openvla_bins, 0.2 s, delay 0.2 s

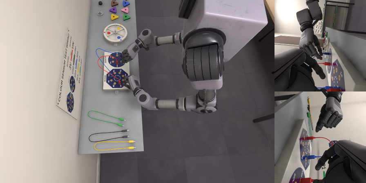R -100 -222 1093, -82 28 50, -13 76 -64, 8, tips 13 31 124, 22 65 125, 5 44 67, -12 42 59, -27 39 54. L -79 -64 1029, -76 -6 65, -15 98 -9, 8, tips 11 -31 123, 22 -64 125, 5 -44 67, -12 -42 59, -27 -39 54. Base. Camera 1812, 6 -38 -92

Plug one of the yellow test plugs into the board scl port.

141 122 114 128 128 128 27 128 128 128 128 128 128 128 128 128 128 127 129 128 128 128 136 122 114 128 128 128 29 128 128 128 128 128 128 128 129 129 128 128 128 128 128 129 128 128 128
